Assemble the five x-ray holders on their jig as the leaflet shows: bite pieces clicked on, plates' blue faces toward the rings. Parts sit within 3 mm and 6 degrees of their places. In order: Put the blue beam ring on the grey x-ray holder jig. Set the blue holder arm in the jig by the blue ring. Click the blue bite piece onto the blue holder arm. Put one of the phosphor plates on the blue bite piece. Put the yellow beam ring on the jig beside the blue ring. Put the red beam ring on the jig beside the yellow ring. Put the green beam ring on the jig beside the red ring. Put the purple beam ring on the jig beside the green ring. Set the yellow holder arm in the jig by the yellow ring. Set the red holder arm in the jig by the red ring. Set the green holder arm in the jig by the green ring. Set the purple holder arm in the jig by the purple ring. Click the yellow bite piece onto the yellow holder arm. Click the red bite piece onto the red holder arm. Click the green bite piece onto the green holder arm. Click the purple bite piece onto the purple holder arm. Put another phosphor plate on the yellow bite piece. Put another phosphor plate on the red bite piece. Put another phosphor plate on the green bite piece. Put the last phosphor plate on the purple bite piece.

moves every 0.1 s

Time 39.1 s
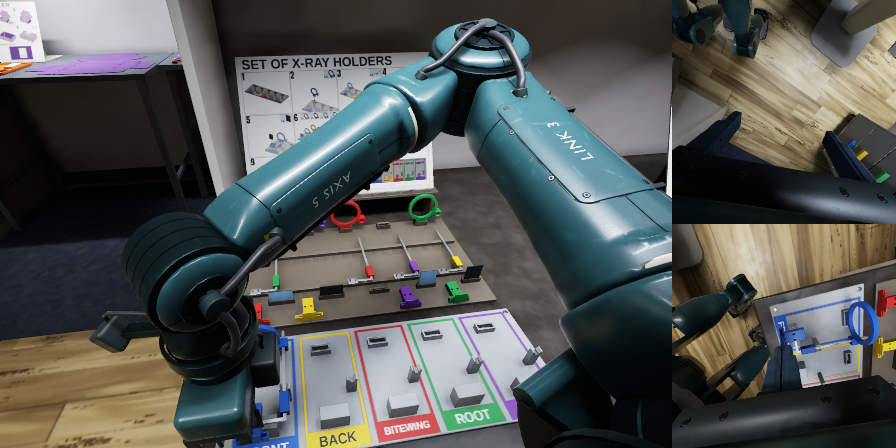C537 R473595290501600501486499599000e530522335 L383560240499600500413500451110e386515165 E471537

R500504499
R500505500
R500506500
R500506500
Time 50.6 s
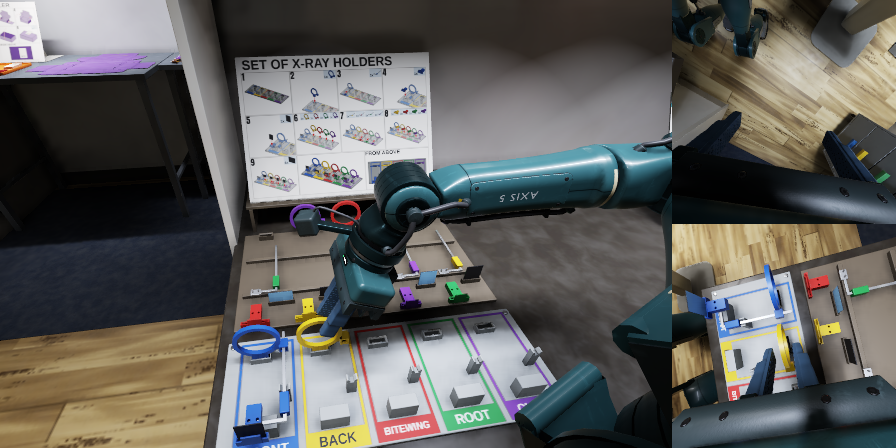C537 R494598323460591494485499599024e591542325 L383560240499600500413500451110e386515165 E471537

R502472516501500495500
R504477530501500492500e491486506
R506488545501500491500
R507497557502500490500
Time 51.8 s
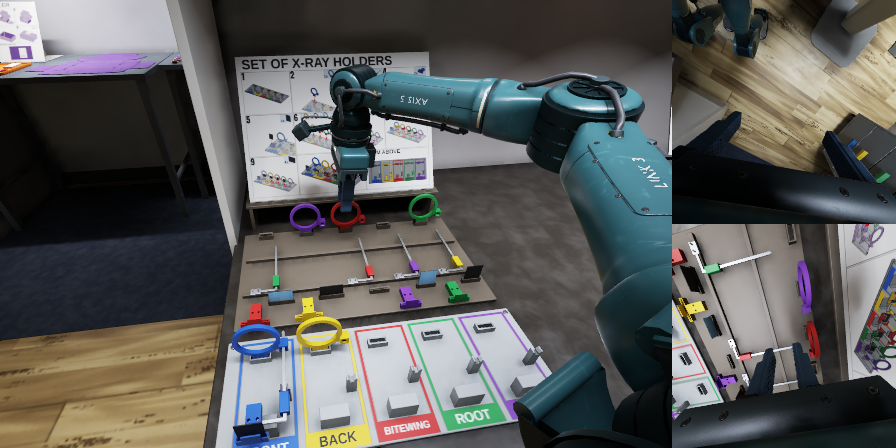C537 R503591387496600499486500599024e561535338 L383560240499600500413500451110e386515165 E471537

R504510532
R502507519502500498500
hold
hold
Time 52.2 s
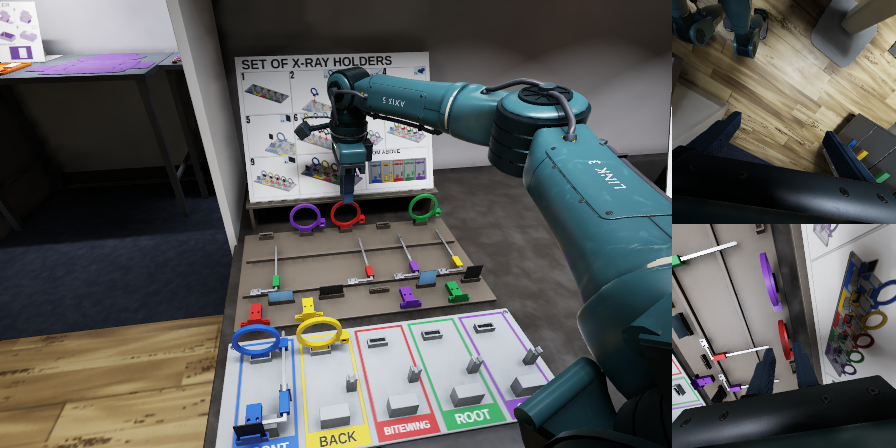C537 R504594396500600500485500599024e553537339 L383560240499600500413500451110e386515165 E471537

hold
R500506501
R500512501
R500514501
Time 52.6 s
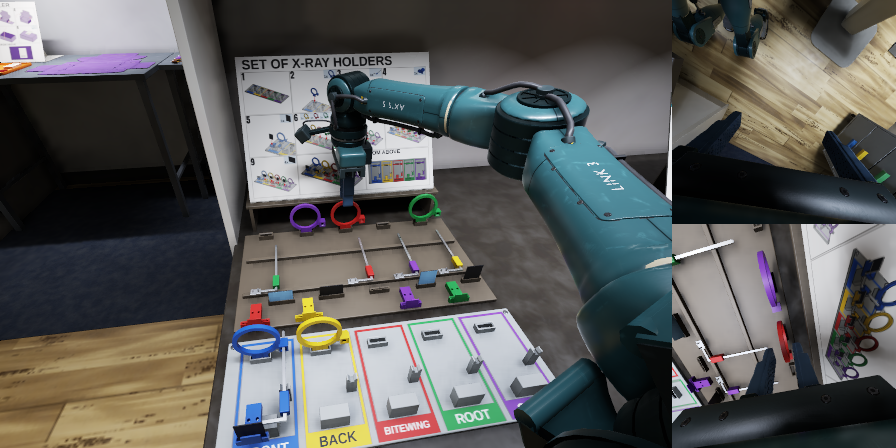C537 R504596396500600501486499599024e553538339 L383560240499600500413500451110e386515165 E471537

R500511500
R500506500
R500503500
hold
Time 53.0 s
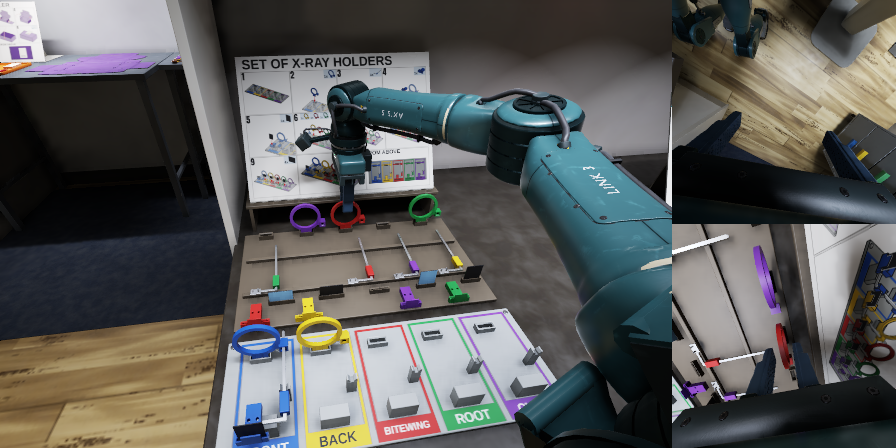C537 R504599396500600501485499599024e553539339 L383560240499600500413500451110e386515165 E471537

R500500500500500500476
hold
hold
hold
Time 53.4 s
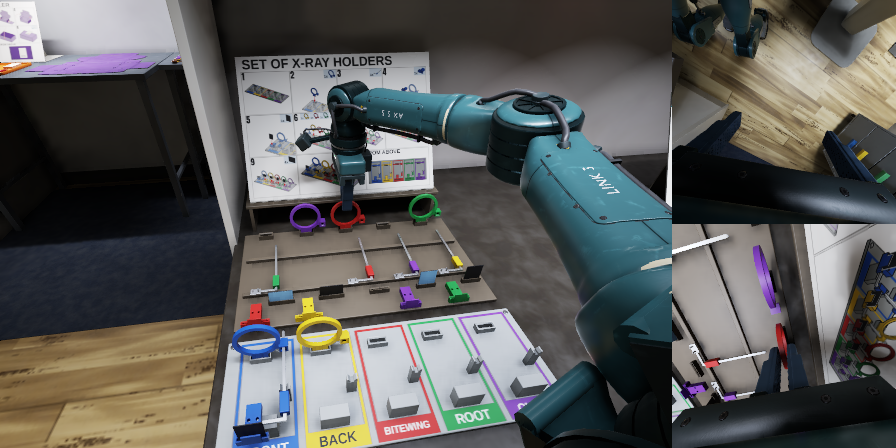C537 R504599396500600501485499599006e553539339 L383560240499600500413500451110e386515165 E471537

hold
hold
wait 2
R500493500
R500486498
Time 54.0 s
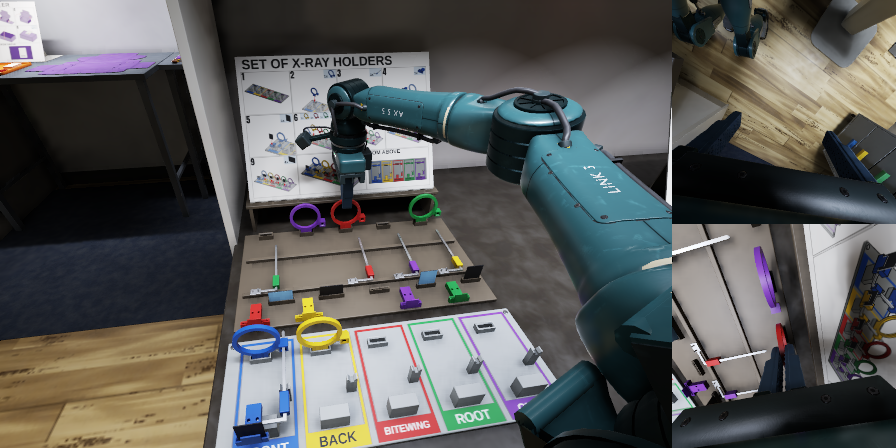C537 R504598396500600501486499599005e553539339 L383560240499600500413500451110e386515165 E471537

R501483488
R503486477
R506490462
R508493449
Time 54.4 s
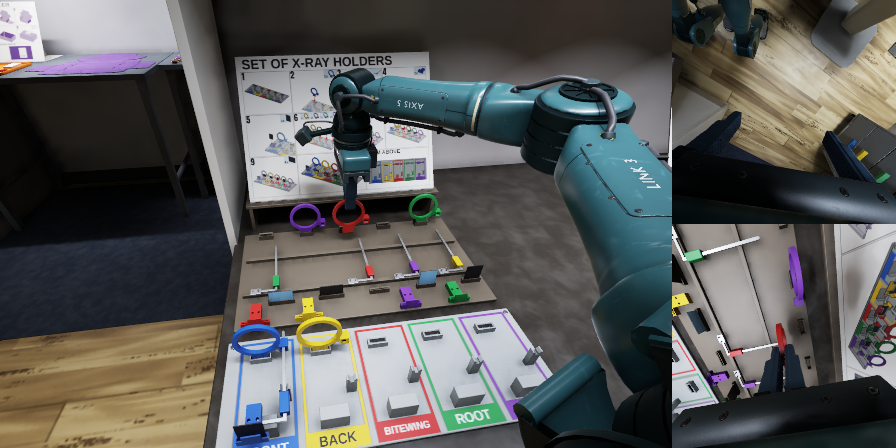C537 R506592384500600502486499599005e562535337 L383560240499600500413500451110e386515165 E471537

R509496441e539494488
R509498438e537495486
R510500437
R510500438
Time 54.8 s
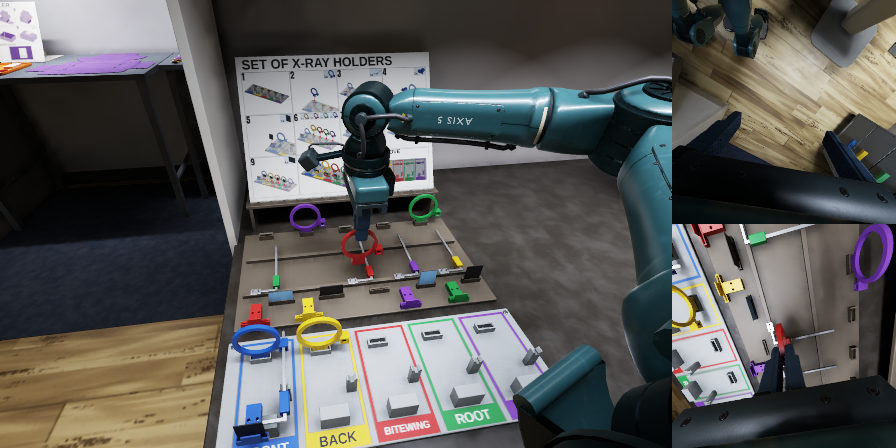C537 R509592362500600502485498599005e578534332 L383560240499600500413500451110e386515165 E471537

R509500437
R509500439
R509503444
R508507451e510501493
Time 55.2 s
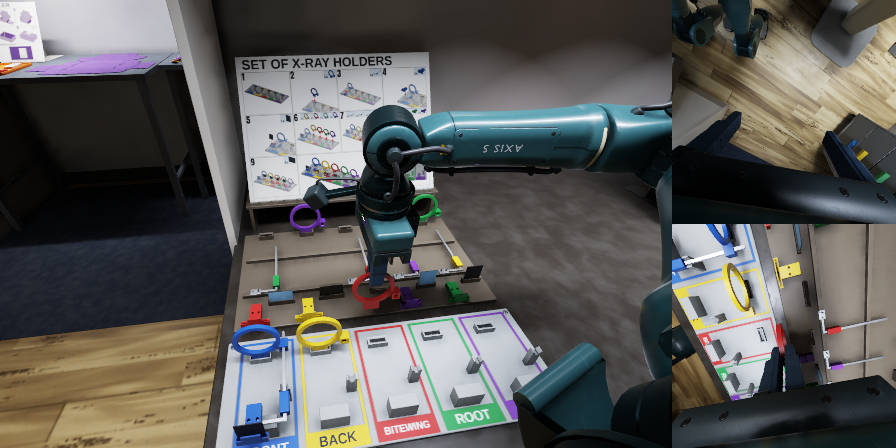C537 R513592335500600502486498599005e587535327 L383560240499600500413500451110e386515165 E471537

R505508464e505499496
R503507477
R502505489
R501502496
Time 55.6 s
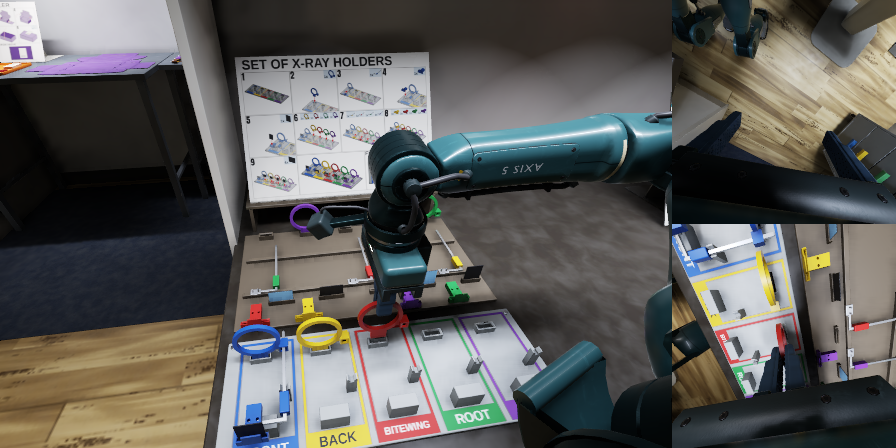C537 R514595326500600502486498599005e589535325 L383560240499600500413500451110e386515165 E471537

hold
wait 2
R500501500
R499503499
R499504499499500499500
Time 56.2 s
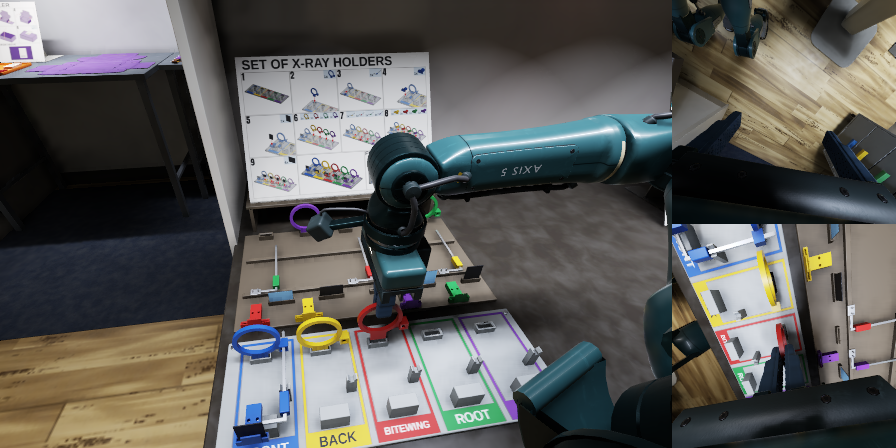C537 R514596326500600501486499599005e589536326 L383560240499600500413500451110e386515165 E471537

R500505500
R500505501500500500500
R500505500
R500505500
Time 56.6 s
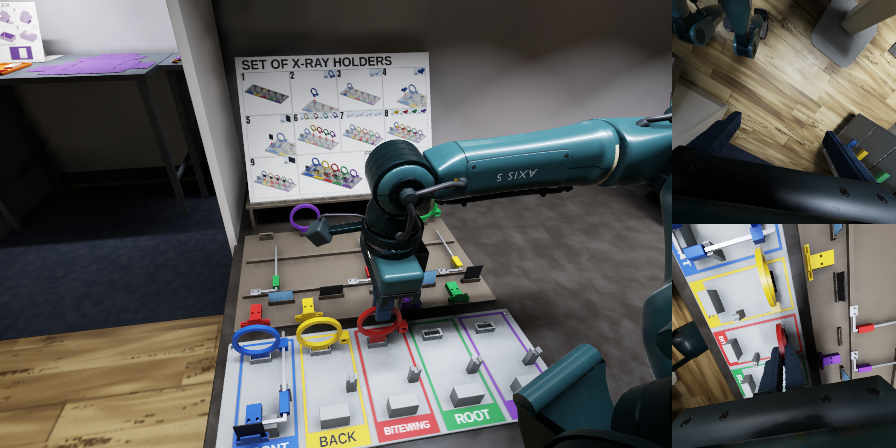C537 R514598326501600501486499599005e588536326 L383560240499600500413500451110e386515165 E471537

R500505500
R500505500
R500504500
R500503500
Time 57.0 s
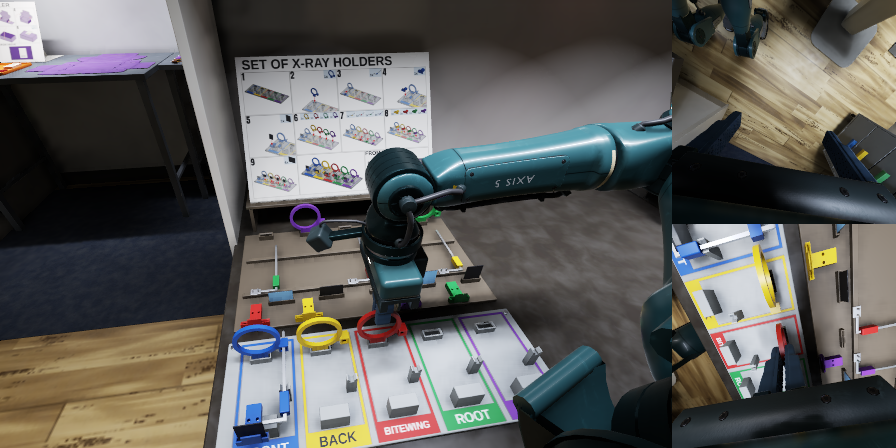C537 R514600326501600501486499599005e589537326 L383560240499600500413500451110e386515165 E471537

hold
hold
R500500500500500500519
hold
hold
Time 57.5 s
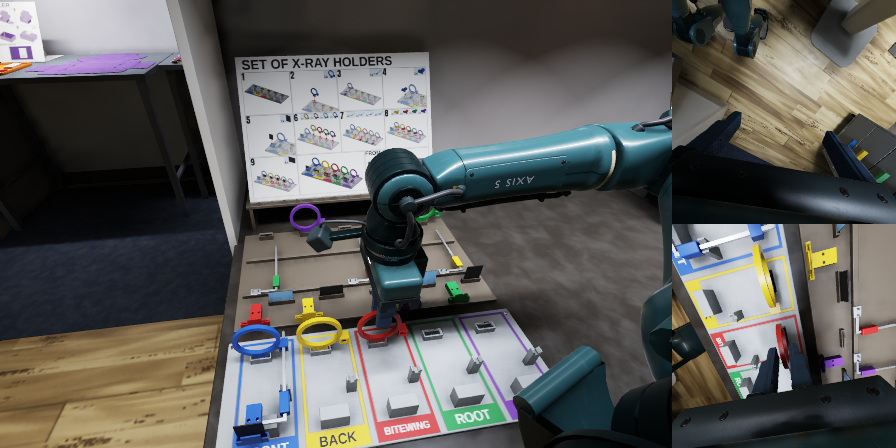C537 R514600326501600501486499599019e589537326 L383560240499600500413500451110e386515165 E471537

hold
hold
hold
R500495500
R500486501
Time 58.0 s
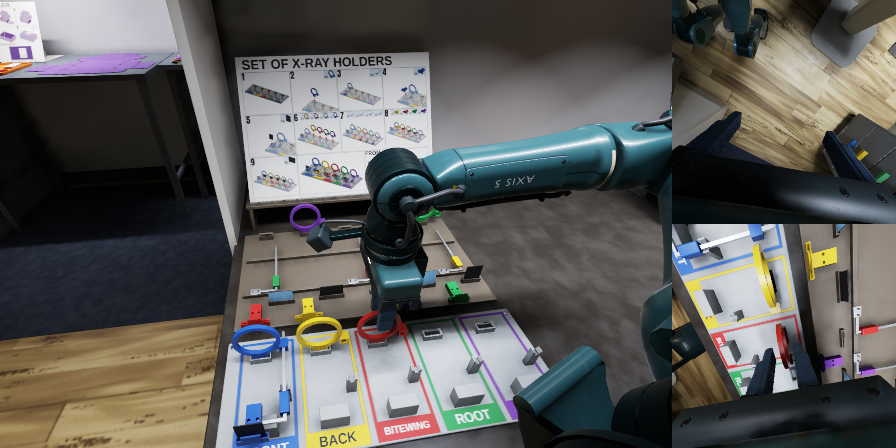C537 R514599326501600501486499599024e589537326 L383560240499600500413500451110e386515165 E471537

R502478506
R506473513
R511476526
R516486540
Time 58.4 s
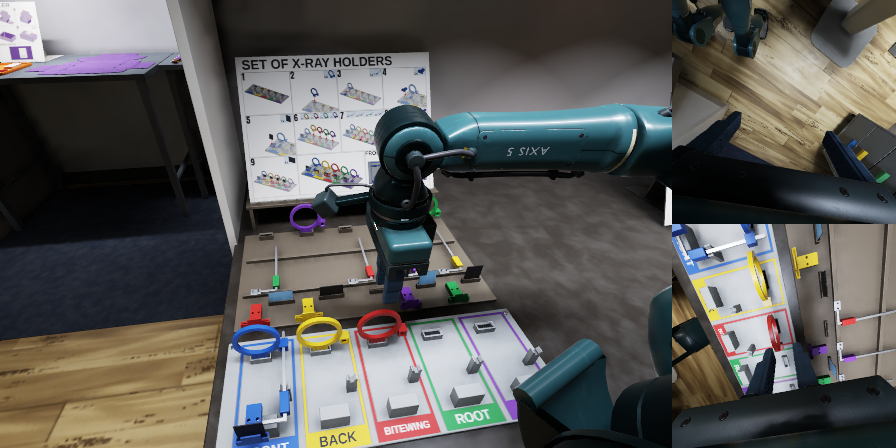C537 R517589332500600501486499599024e591535324 L383560240499600500413500451110e386515165 E471537

R520496550
R523502555
R525503558e503502498
R525503559e499500501
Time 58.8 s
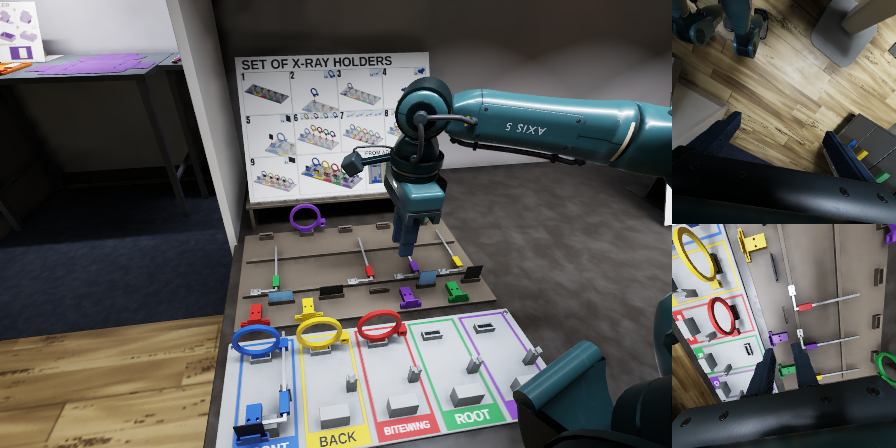C537 R526588354501600500486500599024e594537322 L383560240499600500413500451110e386515165 E471537

R524503559e493497505
R524504559
R524504558
R524505558
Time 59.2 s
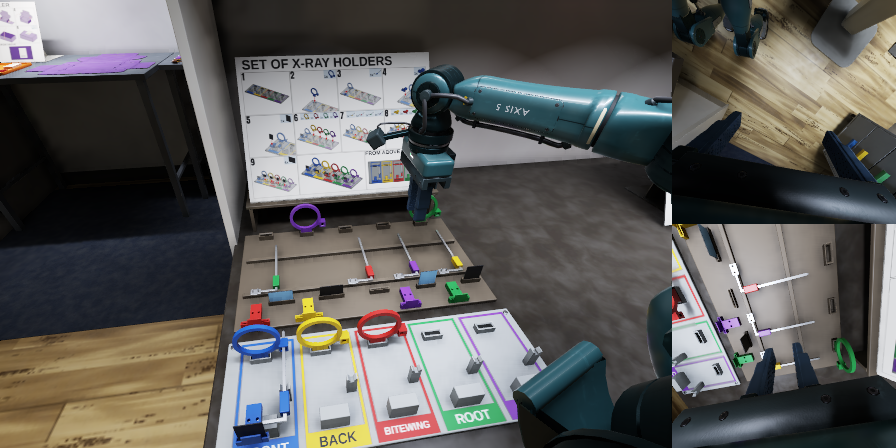C537 R537589378501600499486501599024e590536325 L383560240499600500413500451110e386516165 E471537

R523506555
R520508551
R516509540
R511509528
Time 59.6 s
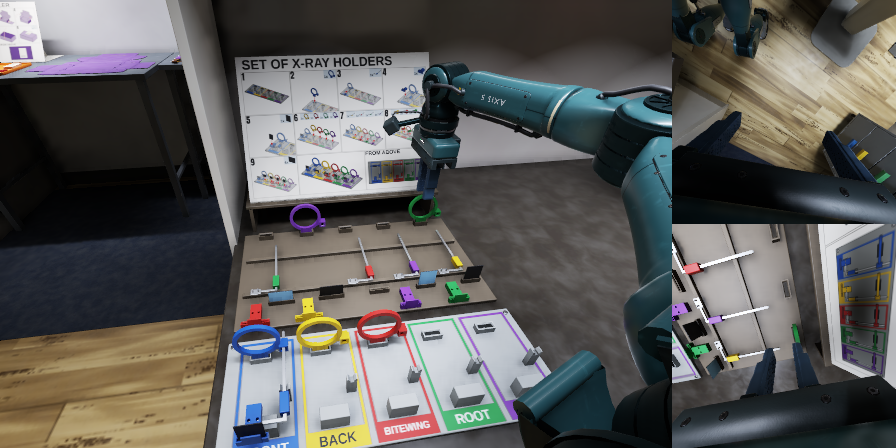C537 R546592398501600499486501599024e579537332 L383560240499600500413500451110e386515165 E471537

R506506516
hold
R500501502
hold
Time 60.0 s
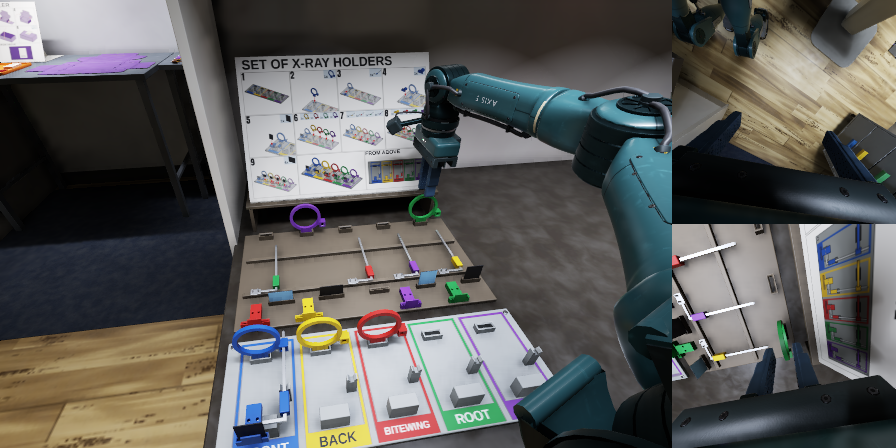C537 R548594402501600500486500599024e576538333 L383560240499600500413500451110e386515165 E471537

hold
R500506500
R500511500
R500513500
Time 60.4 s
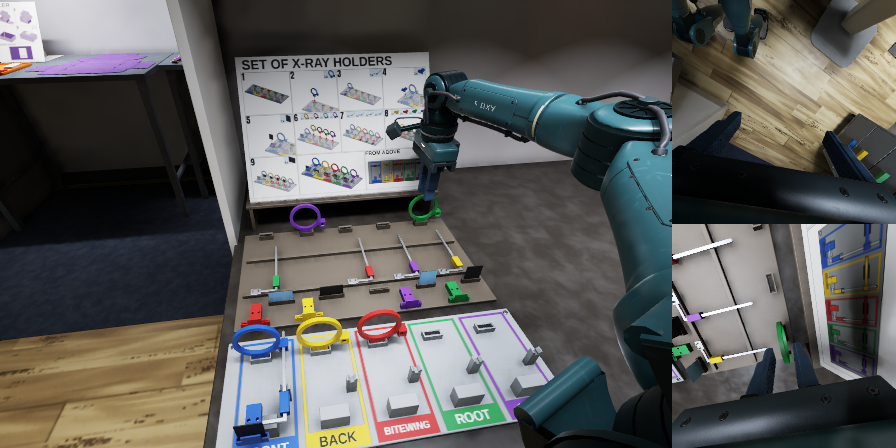C537 R548597403501600500486500599024e576539333 L383560240499600500413500451110e386515165 E471537

R500511500
R500507500
hold
hold
R500500500500500500476
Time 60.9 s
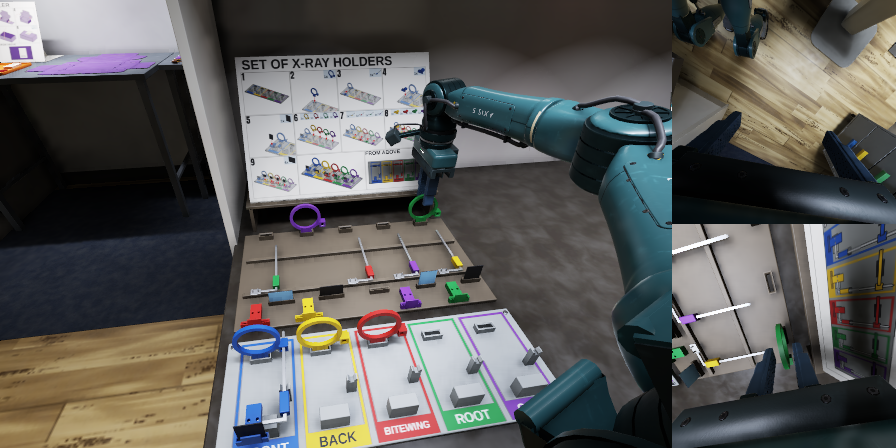C537 R548600403501600500486500599024e576540333 L383560240499600500413500451110e386515165 E471537

hold
hold
hold
hold
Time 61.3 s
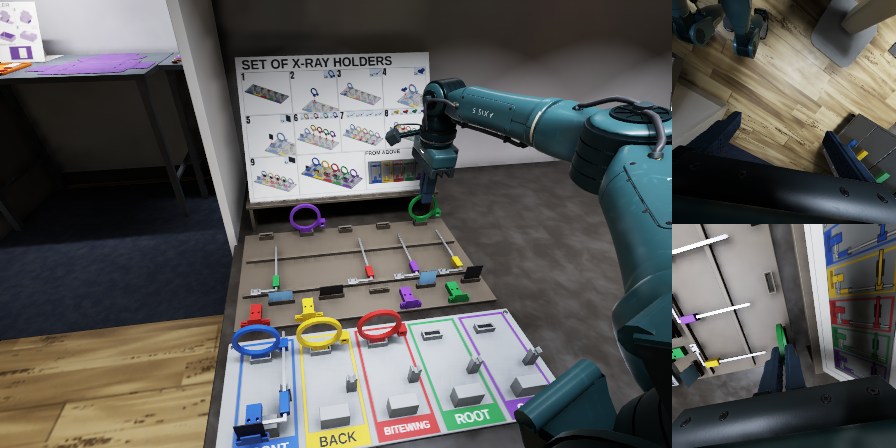C537 R548600403501600500486500599005e576540333 L383560240499600500413500451110e386515165 E471537

hold
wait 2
R500493499
R499485498
R498481490
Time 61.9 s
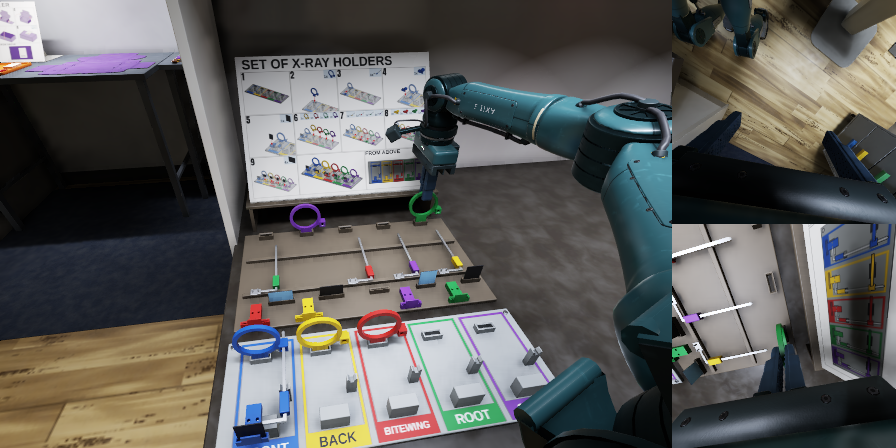C537 R548598402501600500485500599005e576539333 L383560240499600500413500451110e386515165 E471537

R497481479
R496483463
R493486451
R492490444e535499476
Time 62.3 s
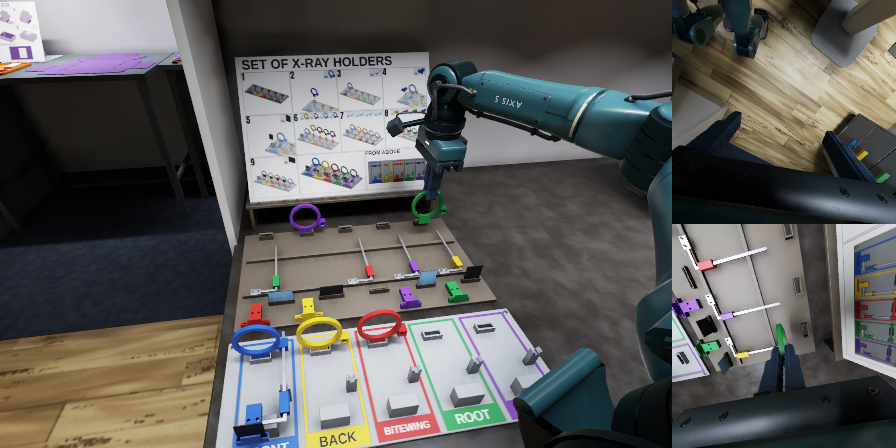C537 R545590388501600501486499599005e588537326 L383560240499600500413500451110e386515165 E471537

R491493440e531499476
R491495439499500500500
R491495438
R492496440500500500500
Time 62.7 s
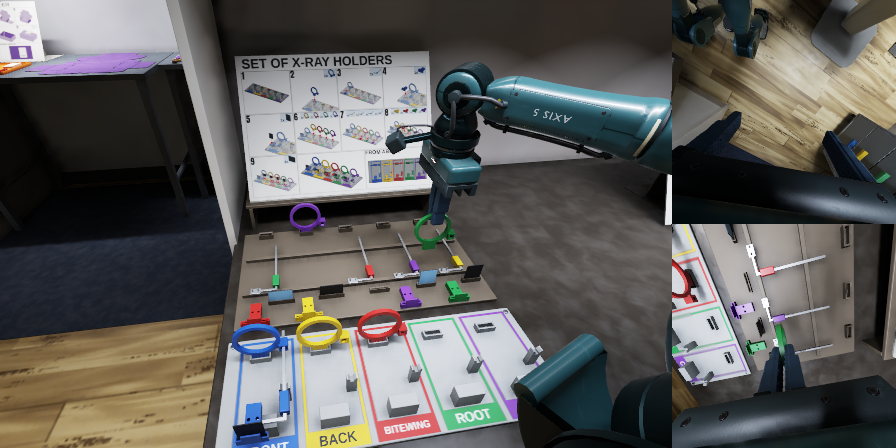C537 R542586363501600502485499599005e600538317 L383560240499600500413500451110e386515165 E471537

R492500443
R492506448
R493511453
R494515459
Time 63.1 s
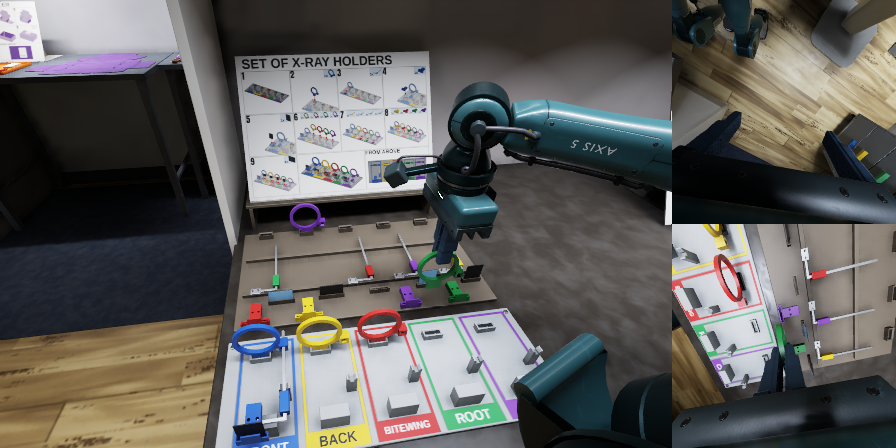C537 R538588341501600503485498599005e606541310 L383560240499600500413500451110e386515165 E471537

R495516465
R496514473
R497510481
R499505490
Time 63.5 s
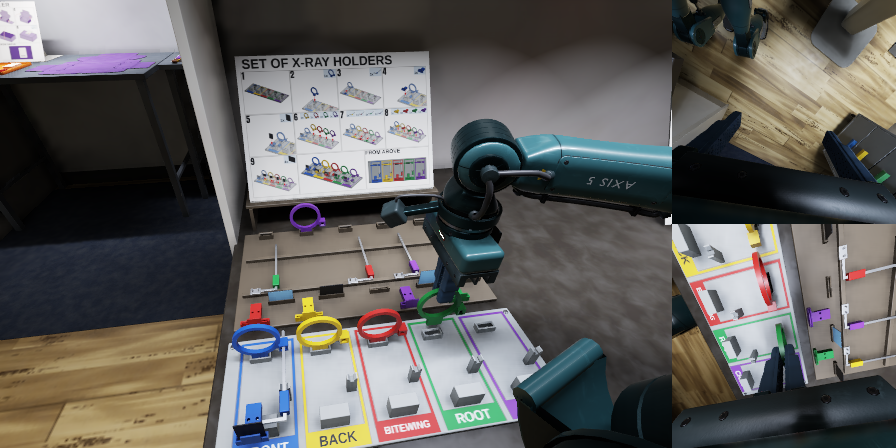C537 R536594330501600502486498599005e608542308 L383560240499600500413500451110e386515165 E471537

hold
hold
hold
R499501500
R500503500
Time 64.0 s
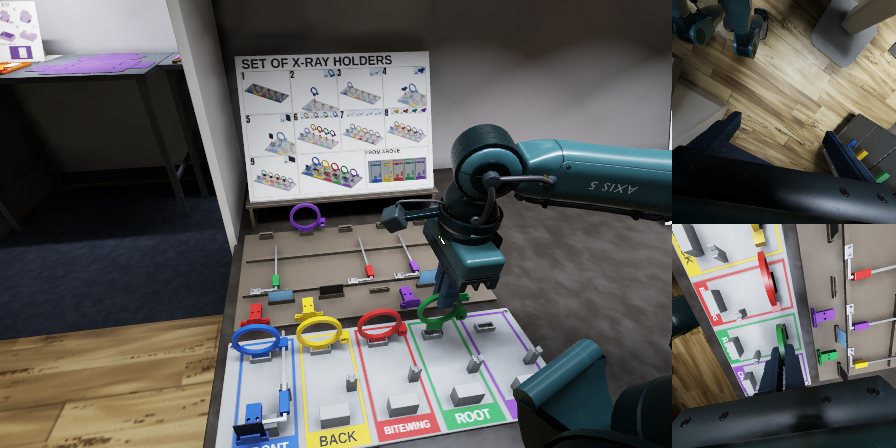C537 R536595329501600502486498599005e608543308 L383560240499600500413500451110e386515165 E471537

R500504500
R500504500
R500505500
R500505500
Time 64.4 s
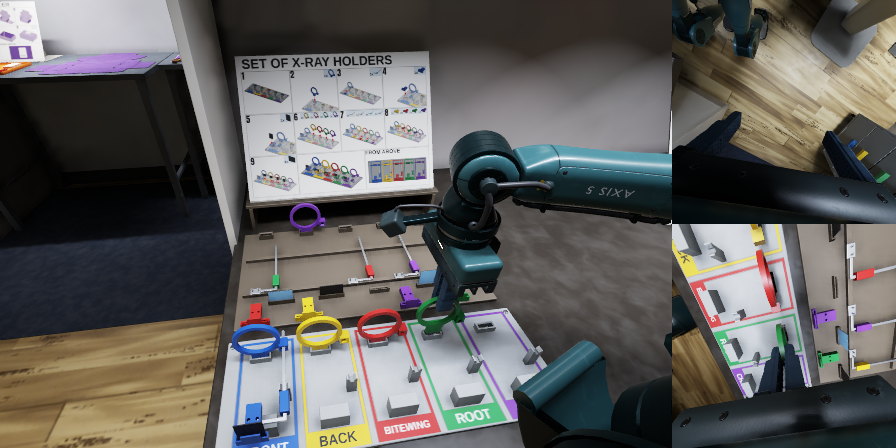C537 R536596329501600502486498599005e608543308 L383560240499600500413500451110e386515165 E471537

R500505500
R500505500
R500506500
R500505500500500501500
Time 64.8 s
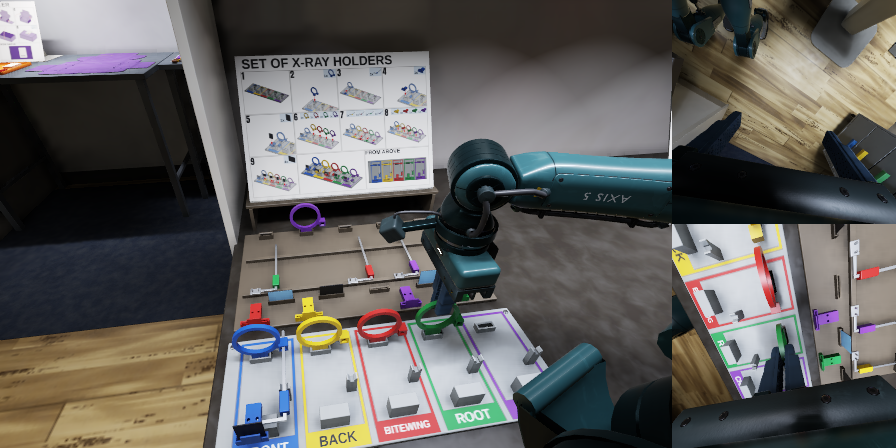C537 R536599329501600502486498599005e608543308 L383560240499600500413500451110e386515165 E471537

R500503500
hold
hold
R500501500500500500519
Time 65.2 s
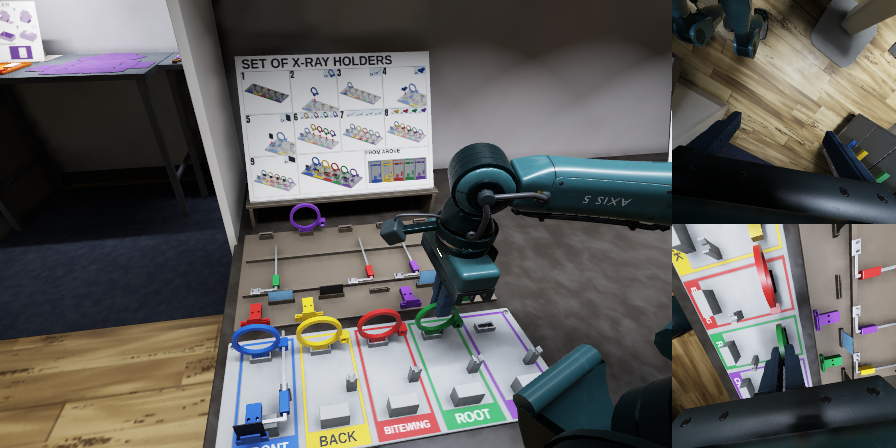C537 R536599329501600502486498599005e608543307 L383560240499600500413500451110e386515165 E471537

hold
hold
hold
R500498500
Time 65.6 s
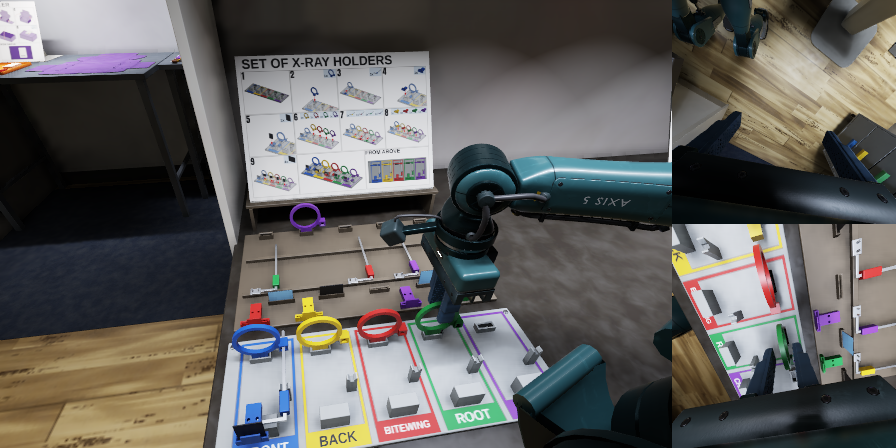C537 R536600329501600502485498599024e608543307 L383560240499600500413500451110e386515165 E471537

R500490500
R498481502
R493474508
R487473516
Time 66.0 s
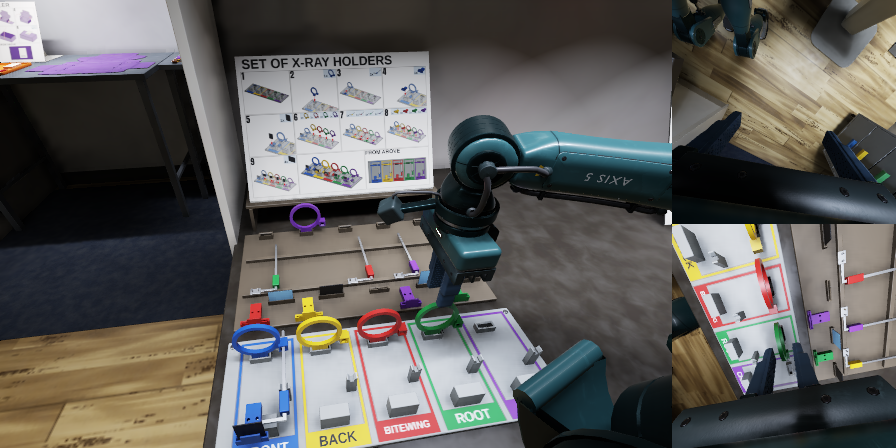C537 R534591331500600502486498599024e607542309 L383560240499600500413500451110e386515165 E471537

R477482528e475484527
R469492538e466481533
R463499544499500500500
R460503546
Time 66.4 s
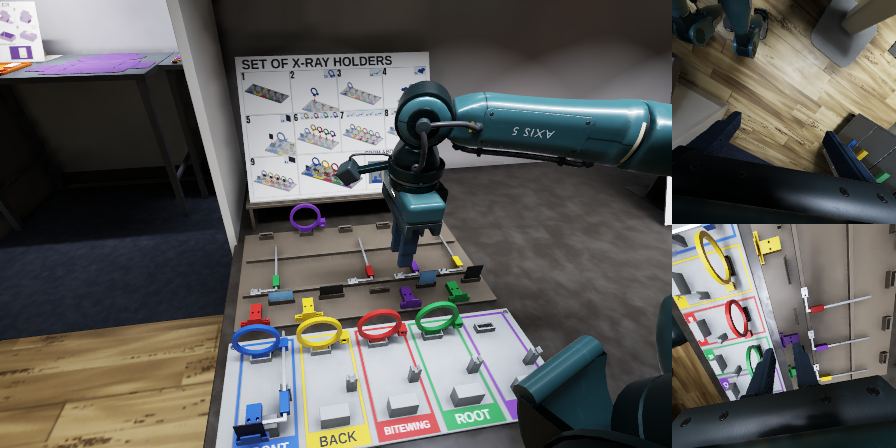C537 R521588347501600500486500599024e595535321 L383560240499600500413500451110e386515165 E471537

R459504548
R459504549
R459504549e450494523
R459504549
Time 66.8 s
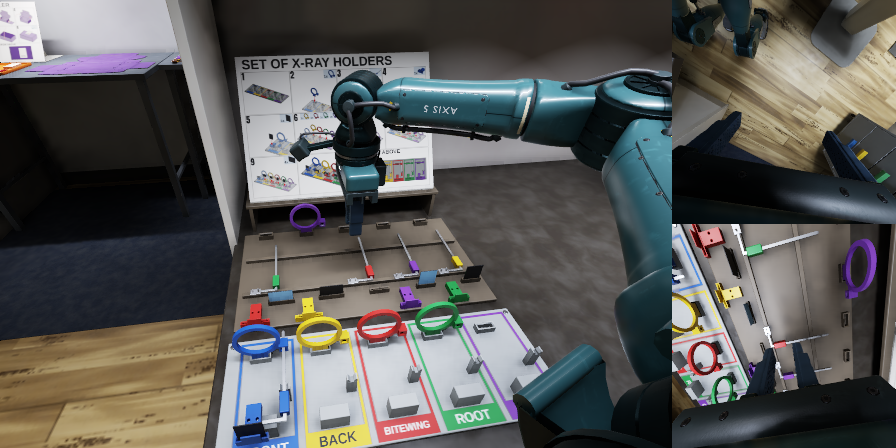C537 R504589367501600500486500599024e574533333 L383560240499600500413500451110e386515165 E471537

R459504549
R460506548
R464508544
R468510539
